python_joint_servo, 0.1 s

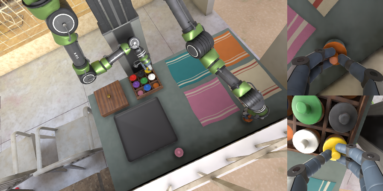R joints -99 -20 116 -40 -89 -100, 112 46 69, 0 0 -100, -95 -30 0, 4, tips 0 -13 145, 12 9 146, -12 8 146. L joints 16 38 39 -23 -42 -144, 702 426 54, 0 0 -100, 77 64 1, 4, tips 0 12 145, 12 -8 146, -12 -10 147. Torso joints 720. Base. Camera 771 -46 1081, -43 -2 -90, 40 90 -20
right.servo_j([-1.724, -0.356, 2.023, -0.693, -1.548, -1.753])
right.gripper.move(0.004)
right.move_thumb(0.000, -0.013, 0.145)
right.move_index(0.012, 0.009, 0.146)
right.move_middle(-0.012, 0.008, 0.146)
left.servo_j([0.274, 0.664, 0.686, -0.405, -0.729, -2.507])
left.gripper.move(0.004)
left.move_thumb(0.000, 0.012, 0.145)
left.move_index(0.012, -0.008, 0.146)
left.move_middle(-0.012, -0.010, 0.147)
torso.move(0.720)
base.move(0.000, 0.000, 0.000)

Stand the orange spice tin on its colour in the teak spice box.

right.servo_j([-1.725, -0.357, 2.005, -0.693, -1.534, -1.740])
right.gripper.move(0.000)
right.move_thumb(0.000, -0.005, 0.142)
right.move_index(0.012, 0.001, 0.143)
right.move_middle(-0.012, 0.001, 0.143)
left.gripper.move(0.000)
left.move_thumb(0.000, 0.003, 0.141)
left.move_index(0.012, -0.001, 0.144)
left.move_middle(-0.012, -0.002, 0.144)
